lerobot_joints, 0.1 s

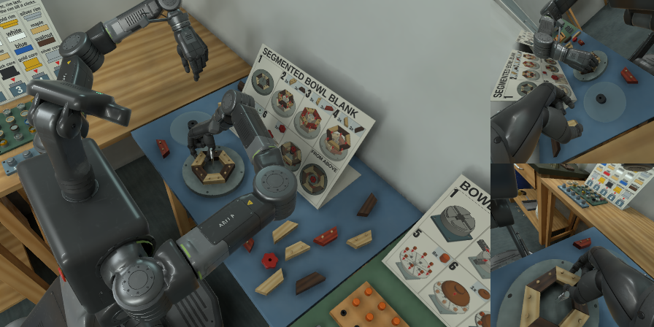R joints 99 0 -92 74 128 -76 -45, 370 127 43, -24 -20 -95, -50 87 -6, 11, tips 15 28 124, 15 64 125, 6 45 62, -10 43 56, -22 42 51. L joints 106 61 -79 76 125 -97 -67, 486 344 164, 0 0 -100, 1 100 0, 22, tips 15 -21 124, 15 -72 125, 6 -44 74, -10 -40 66, -21 -39 60. Torso joints 208. Base. Camera 59 -530 931, 36 50 -79, 80 -59 -1
{"right_j1.pos": 98.9, "right_j2.pos": 0.2, "right_j3.pos": -92.5, "right_j4.pos": 73.9, "right_j5.pos": 128.2, "right_j6.pos": -76.4, "right_j7.pos": -44.9, "right_grip.pos": 11, "right_thumb_x.pos": 14.8, "right_thumb_y.pos": 28.5, "right_thumb_z.pos": 123.8, "right_index_x.pos": 15.1, "right_index_y.pos": 64.1, "right_index_z.pos": 125.0, "right_middle_x.pos": 6.5, "right_middle_y.pos": 44.9, "right_middle_z.pos": 62.5, "right_ring_x.pos": -10.2, "right_ring_y.pos": 43.3, "right_ring_z.pos": 55.7, "right_little_x.pos": -22.0, "right_little_y.pos": 42.1, "right_little_z.pos": 51.0, "left_j1.pos": 106.2, "left_j2.pos": 61.2, "left_j3.pos": -79.2, "left_j4.pos": 76.1, "left_j5.pos": 125.2, "left_j6.pos": -96.8, "left_j7.pos": -66.8, "left_grip.pos": 23, "left_thumb_x.pos": 15.3, "left_thumb_y.pos": -21.2, "left_thumb_z.pos": 124.0, "left_index_x.pos": 15.4, "left_index_y.pos": -72.3, "left_index_z.pos": 125.3, "left_middle_x.pos": 6.5, "left_middle_y.pos": -43.6, "left_middle_z.pos": 74.2, "left_ring_x.pos": -10.0, "left_ring_y.pos": -40.3, "left_ring_z.pos": 66.0, "left_little_x.pos": -21.4, "left_little_y.pos": -38.9, "left_little_z.pos": 59.5, "t1.pos": 208.2, "forward.pos": 0.0, "left.pos": 0.0, "turn_left.pos": 0.0}

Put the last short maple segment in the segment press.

{"right_j1.pos": 98.6, "right_j2.pos": 0.3, "right_j3.pos": -92.6, "right_j4.pos": 74.0, "right_j5.pos": 127.9, "right_j6.pos": -76.2, "right_j7.pos": -45.1, "right_grip.pos": 0, "right_thumb_x.pos": 16.8, "right_thumb_y.pos": 43.8, "right_thumb_z.pos": 119.2, "right_index_x.pos": 17.1, "right_index_y.pos": 49.3, "right_index_z.pos": 120.2, "right_middle_x.pos": 6.5, "right_middle_y.pos": 44.9, "right_middle_z.pos": 62.4, "right_ring_x.pos": -10.3, "right_ring_y.pos": 43.6, "right_ring_z.pos": 55.5, "right_little_x.pos": -21.6, "right_little_y.pos": 42.2, "right_little_z.pos": 51.1, "left_j1.pos": 106.2, "left_j2.pos": 61.2, "left_j3.pos": -79.2, "left_j4.pos": 76.1, "left_j5.pos": 125.2, "left_j6.pos": -96.8, "left_j7.pos": -66.8, "left_grip.pos": 22, "left_thumb_x.pos": 15.4, "left_thumb_y.pos": -20.8, "left_thumb_z.pos": 124.0, "left_index_x.pos": 15.8, "left_index_y.pos": -72.1, "left_index_z.pos": 125.3, "left_middle_x.pos": 6.5, "left_middle_y.pos": -43.9, "left_middle_z.pos": 73.8, "left_ring_x.pos": -10.2, "left_ring_y.pos": -40.2, "left_ring_z.pos": 65.1, "left_little_x.pos": -21.0, "left_little_y.pos": -39.3, "left_little_z.pos": 59.2, "t1.pos": 208.2, "forward.pos": 0.0, "left.pos": 0.0, "turn_left.pos": 0.0}
